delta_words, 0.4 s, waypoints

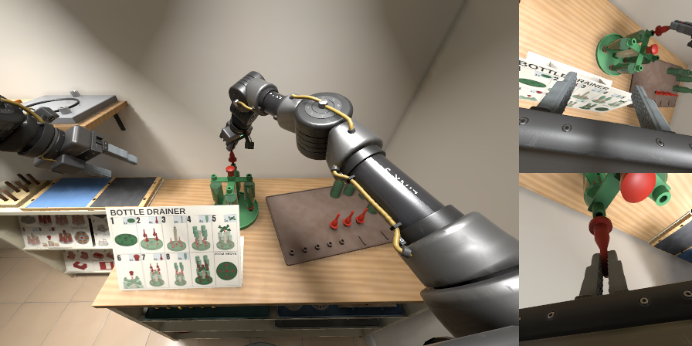R -116 386 619, -35 87 35, -70 0 -71, 9. L -356 277 352, 30 82 49, 90 -41 13, 76. Base. Head -9 40. Camera 711, 0 65 76, 100 0 0

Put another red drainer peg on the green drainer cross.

R left 1 down 3 near 1 tipaway 0 close 8 L right 0
